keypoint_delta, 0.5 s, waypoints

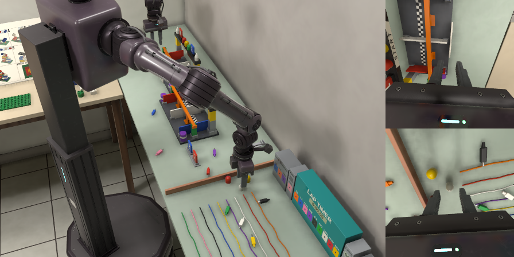R 148 1127 1050, -1 100 0, 19 0 -98, 39. L -205 991 1850, 0 100 0, -95 0 -32, 25. Base. Camera 1963, -2 64 77, 100 3 0

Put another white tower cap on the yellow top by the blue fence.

R499541502501500498500499498 B500500500
